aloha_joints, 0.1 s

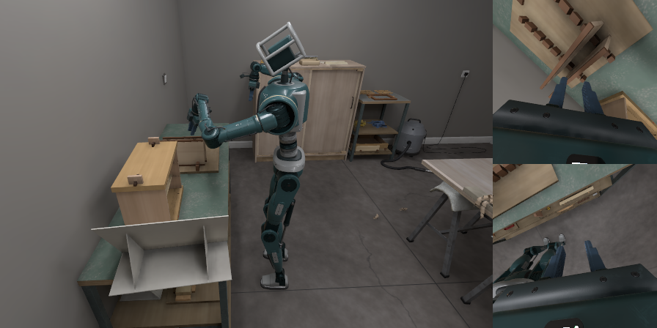R joints 93 113 -68 133 103 -100 22, 246 -428 333, 15 0 -99, 0 -100 0, 38. L joints 71 14 -64 91 51 -96 -75, 540 4 250, 39 -10 -92, -58 75 -33, 30. Torso joints 503. Base. Camera 43 1391 840, 11 -87 -49, -99 -13 0
[1.231, 0.236, -1.121, 1.583, 0.886, -1.670, -1.307, 0.27, 1.616, 1.965, -1.191, 2.328, 1.797, -1.752, 0.387, 0.34, 0.503, 0.000, 0.000, 0.000]

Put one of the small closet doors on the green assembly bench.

[1.273, 0.180, -1.202, 1.532, 0.831, -1.664, -1.394, 0.27, 1.616, 1.965, -1.191, 2.328, 1.798, -1.751, 0.387, 0.34, 0.503, 0.000, 0.000, 0.000]
